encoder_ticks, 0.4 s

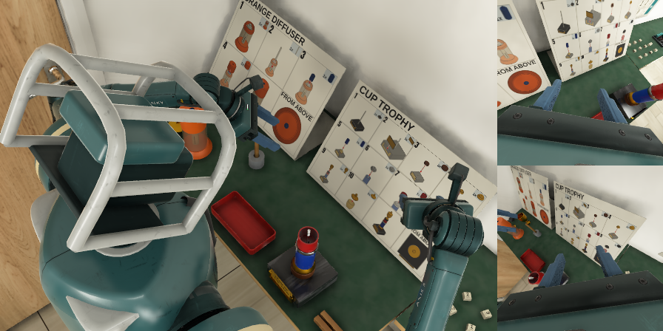R joints 47 26 -25 100 -117 84 -14, 559 -107 1114, 42 60 -68, 82 -58 0, 59. L joints 7 62 -15 120 -119 51 1, 473 265 999, 62 -39 -68, -54 -84 0, 68. Torso joints 480. Base. Camera -41 -436 2021, 32 51 -80, 84 -54 0
2580,2349,1765,3191,717,3005,1884,59,2124,2750,1877,3419,692,2627,2065,68,480,0,0,2048

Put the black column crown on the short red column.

2580,2349,1765,3191,717,3006,1884,59,1829,2850,2127,3434,651,2542,2206,68,480,0,0,2048
